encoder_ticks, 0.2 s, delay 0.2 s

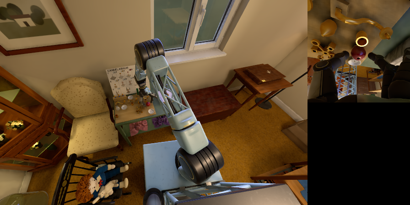R joints -20 59 -4 90 -1 52 84, 658 172 830, -33 -18 -93, 43 -90 3, 56, tips 0 -41 176, 30 125 157, 0 39 178, -30 122 159. Torso joints 599. Base. Head -7 54. Camera 12 194 1740, 58 -7 -81, -13 -99 0
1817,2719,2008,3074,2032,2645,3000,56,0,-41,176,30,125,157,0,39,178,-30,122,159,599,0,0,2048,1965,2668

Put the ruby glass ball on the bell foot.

1817,2728,2007,3072,2032,2636,3000,39,0,-33,176,30,124,157,0,29,178,-30,125,156,599,0,0,2048,1965,2668
